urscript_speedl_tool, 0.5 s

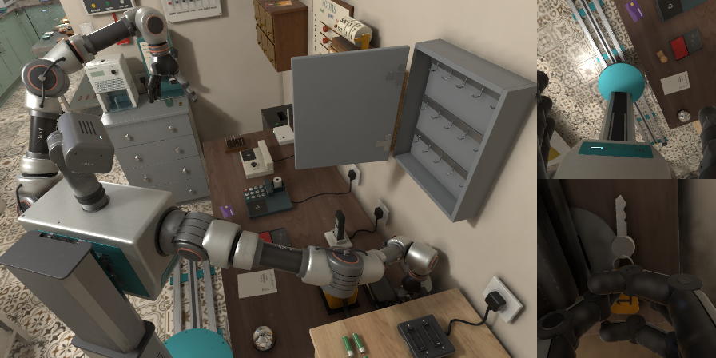R 413 1108 592, 3 100 -7, 99 -3 11, 6, tips 0 -13 146, 23 -16 121, 0 10 147, -23 -16 121. L -360 469 1008, 0 100 0, 96 0 -28, 126, tips 0 76 145, 23 -74 147, 0 -74 147, -23 -74 147. Base. Camera 1861, -5 65 76, 100 8 0

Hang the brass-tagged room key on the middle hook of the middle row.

speedl(in_tool([0.014, 0.002, -0.001, -0.02, 0.01, -0.05]), a=5) # right
rq_move(255) # right
set_thumb([0.000, 0.000, 0.000]) # right
set_index([0.000, 0.000, 0.000]) # right
set_middle([0.000, 0.000, 0.000]) # right
set_ring([0.000, 0.000, 0.000]) # right
speedl(in_tool([0.000, 0.000, 0.000, 0.00, 0.00, 0.00]), a=5) # left
rq_move(0) # left
set_thumb([0.000, 0.000, 0.000]) # left
set_index([0.000, 0.000, 0.000]) # left
set_middle([0.000, 0.000, 0.000]) # left
set_ring([0.000, 0.000, 0.000]) # left
set_base([0.000, 0.000, 0.000])
